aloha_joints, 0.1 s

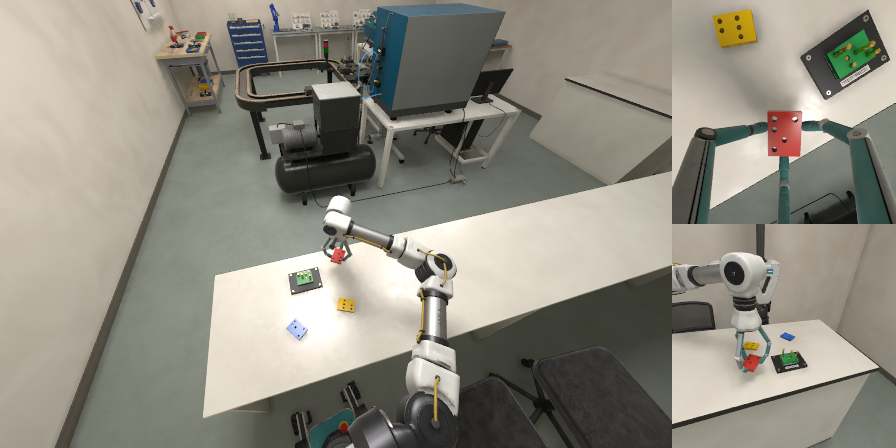R joints 96 47 -79 96 90 -101 31, 645 -273 85, 0 0 -100, 95 31 0, 55, tips 0 -33 199, 30 17 199, -29 17 199. Torso joints 267. Camera 145 -41 943, 59 -26 -76, -41 -91 0
[1.668, 0.826, -1.373, 1.675, 1.577, -1.765, 0.533, 0.31, 0.000, -0.033, 0.199, 0.030, 0.017, 0.199, -0.029, 0.017, 0.199, 0.267]

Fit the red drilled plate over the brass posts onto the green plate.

[1.686, 0.776, -1.373, 1.691, 1.599, -1.778, 0.184, 0.23, 0.000, -0.024, 0.197, 0.018, 0.010, 0.196, -0.018, 0.011, 0.197, 0.268]
